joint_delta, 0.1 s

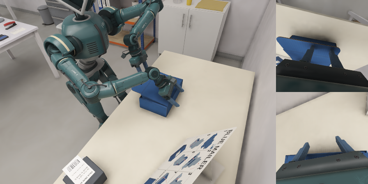R joints 74 18 -78 77 -135 59 58, 658 -17 73, 65 24 -72, 17 -97 -17, 88. L joints 113 20 -108 117 82 -74 99, 417 30 116, 38 0 -93, -1 100 0, 50. Torso joints 363. Base. Camera 849 -643 762, -42 57 -71, 84 54 -6

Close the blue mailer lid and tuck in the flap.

R499500499505501499497500 L502497502507502494517500 B500500500
